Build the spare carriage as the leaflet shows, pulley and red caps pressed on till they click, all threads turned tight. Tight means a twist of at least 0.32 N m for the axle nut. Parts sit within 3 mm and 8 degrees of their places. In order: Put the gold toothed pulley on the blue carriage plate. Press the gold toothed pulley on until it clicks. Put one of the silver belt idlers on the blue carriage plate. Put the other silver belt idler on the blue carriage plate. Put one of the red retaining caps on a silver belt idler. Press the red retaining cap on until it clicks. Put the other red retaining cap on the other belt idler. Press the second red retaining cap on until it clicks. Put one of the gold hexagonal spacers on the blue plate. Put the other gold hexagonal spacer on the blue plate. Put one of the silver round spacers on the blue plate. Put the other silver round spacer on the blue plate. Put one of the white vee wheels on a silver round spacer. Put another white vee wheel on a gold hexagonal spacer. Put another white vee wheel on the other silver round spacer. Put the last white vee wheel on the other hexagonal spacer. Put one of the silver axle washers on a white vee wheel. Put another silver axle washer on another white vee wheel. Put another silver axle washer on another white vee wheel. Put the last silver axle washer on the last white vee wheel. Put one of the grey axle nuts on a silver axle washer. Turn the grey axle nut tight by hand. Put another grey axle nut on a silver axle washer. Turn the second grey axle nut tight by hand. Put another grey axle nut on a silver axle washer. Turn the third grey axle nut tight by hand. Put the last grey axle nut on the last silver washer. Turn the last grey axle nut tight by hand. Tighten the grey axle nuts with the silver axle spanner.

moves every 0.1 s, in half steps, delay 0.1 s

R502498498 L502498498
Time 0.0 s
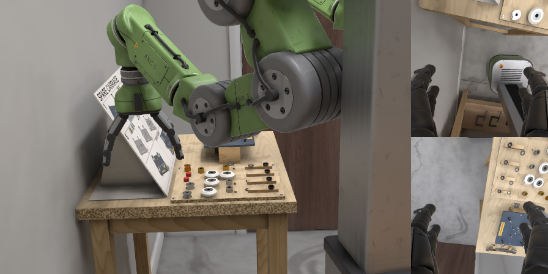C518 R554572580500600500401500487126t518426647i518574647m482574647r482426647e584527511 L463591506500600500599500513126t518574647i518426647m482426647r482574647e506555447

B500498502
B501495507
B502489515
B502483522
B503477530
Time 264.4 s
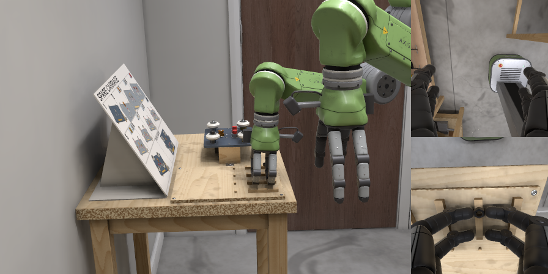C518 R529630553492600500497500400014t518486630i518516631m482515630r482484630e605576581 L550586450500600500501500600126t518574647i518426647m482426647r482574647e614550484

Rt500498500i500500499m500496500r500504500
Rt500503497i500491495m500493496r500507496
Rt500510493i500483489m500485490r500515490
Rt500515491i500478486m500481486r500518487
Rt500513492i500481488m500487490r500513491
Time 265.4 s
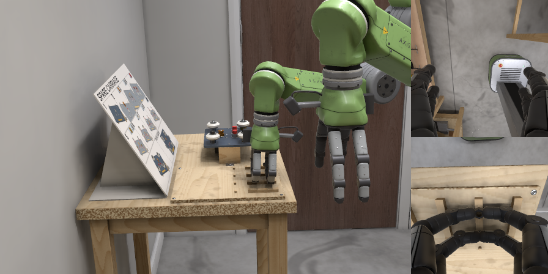C518 R529629553492600500497500400007t518488630i518511630m482505627r482494627e605576581 L550586450500600500501500600126t518574647i518426647m482426647r482574647e614550484

R498470542500458502500t500507496i500488494m500494497r500505498
R497462565500438500500i500489494m500495497r500504498
R496458581500424500500t499506497i500490495m500496498r500503499
R495456589500416500500t499505497i500491495m500497498r500502499
R497456589502414500500
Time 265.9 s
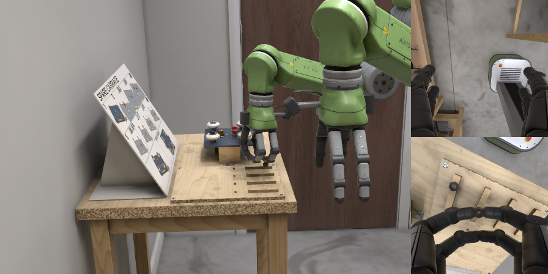C518 R527620568492600495546500411008t518488630i518512631m482506628r482494628e606575585 L550586450500600500501500600126t518574647i518426647m482426647r482574647e614550484

R499458591502412500500t500505497i500492495m500498498r500502499
R502460592502414500500i500492496m500498499
R504466594502414500500r500502499
R504470596502414500500
R504478598502412500500
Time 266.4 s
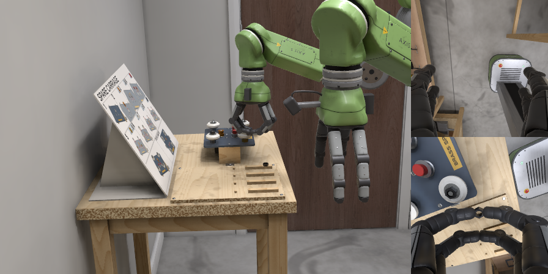C518 R527610592497600491595500470008t518488630i518512631m482506628r482493628e603569591 L550586450500600500501500600126t518574647i518426647m482426647r482574647e614550484

R504486600502412500500
R505496602502412500500
R505502602502414500500
R504506594502422502500
R502506580502432502500
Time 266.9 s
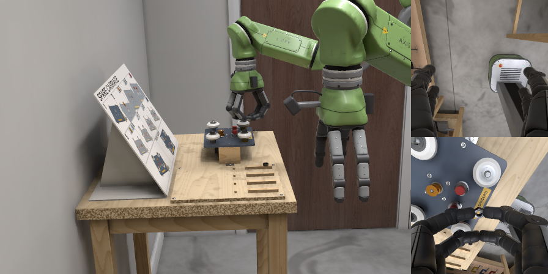C518 R527608619504600492589500546008t518488630i518512631m482506628r482493628e597560599 L550586450500600500501500600126t518574647i518426647m482426647r482574647e614550484

R502504554502454502500
R501500528502476502500
R503500510
hold
Re498490500
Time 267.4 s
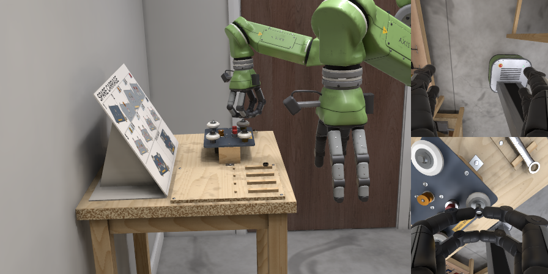C518 R527609629505600494572501570008t518488630i518512631m482506628r482493628e594557604 L550586450500600500501500600126t518574647i518426647m482426647r482574647e614550484

hold
hold
hold
R500502500
R500508498
R500510498
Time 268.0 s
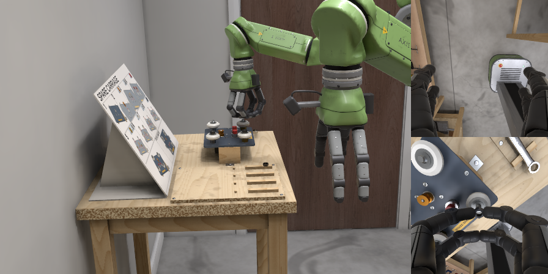C518 R527610629505600494572500569008t518488630i518512631m482506628r482493628e594556604 L550586450500600500501500600126t518574647i518426647m482426647r482574647e614550484

R502510500
R502506500504500502500
R502502500507504505500
R500502498509520507500
R498502496509542507500
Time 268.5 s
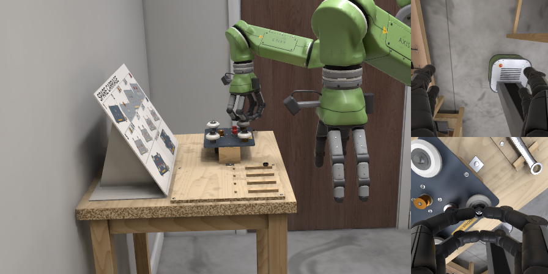C518 R526612629504600496573500569008t518488630i518512631m482506628r482493628e595558603 L550586450500600500501500600126t518574647i518426647m482426647r482574647e614550484

R491502495506576503500
R487500493502604502500
R483500496500618500500i500491495m500497498r500503499
R484500502498620500500
R484500504498620500500
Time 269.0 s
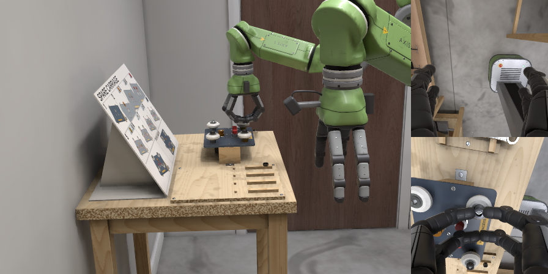C518 R523612628500600500600500503008t518488630i518512631m482506628r482493628e595562602 L550586450500600500501500600126t518574647i518426647m482426647r482574647e614550484

R485500508500620500500m500496498r500503498
R487500511500620500500
R491500515500618500500
R494500517500620500500
R498500518500620500500
